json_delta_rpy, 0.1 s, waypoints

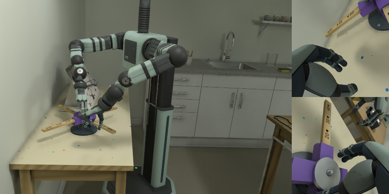R 438 100 107, 2 1 -100, 25 97 1, 70, tips 13 -2 105, 20 81 105, 6 80 105, -9 35 51. L 463 320 117, 0 1 -100, -75 66 1, 34, tips 12 -16 104, 20 -63 106, 5 -63 105, -8 -34 56. Base. Camera 842 1326 620, -51 -80 -31, -85 51 7

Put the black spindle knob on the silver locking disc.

{"right": {"position": {"x": -5.5, "y": -8.6, "z": 31.5}, "rotation": {"roll": 0.5, "pitch": -0.2, "yaw": 0.0}, "grip": 0.88, "thumb": {"thumb_x": 0.1, "thumb_y": 0.3, "thumb_z": 0.0}, "index": {"index_x": -0.3, "index_y": -0.3, "index_z": -0.1}, "middle": {"middle_x": -0.1, "middle_y": -0.2, "middle_z": 0.0}, "ring": {"ring_x": 0.0, "ring_y": -0.8, "ring_z": 3.2}}, "left": {"position": {"x": 0.0, "y": -0.5, "z": -0.1}, "rotation": {"roll": -0.2, "pitch": -0.5, "yaw": -0.5}, "thumb": {"thumb_x": 0.1, "thumb_y": 0.2, "thumb_z": 0.0}, "index": {"index_x": 0.0, "index_y": -0.1, "index_z": 0.0}, "middle": {"middle_x": 0.0, "middle_y": -0.1, "middle_z": 0.0}, "ring": {"ring_x": 0.0, "ring_y": 0.0, "ring_z": -0.6}}, "base": {"forward": 0.1, "left": 0.1, "turn_left": 0.0}}
